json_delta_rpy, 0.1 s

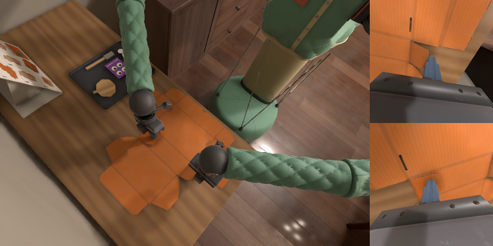R 849 -130 21, 0 23 -97, 1 97 23, 0. L 851 114 55, 0 0 -100, 0 100 0, 0. Base. Camera 1078 120 866, -38 -21 -90, -67 74 11

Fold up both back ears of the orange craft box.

{"left": {"position": {"x": 0.3, "y": -10.2, "z": 3.0}, "rotation": {"roll": -1.7, "pitch": -0.3, "yaw": 0.0}}}
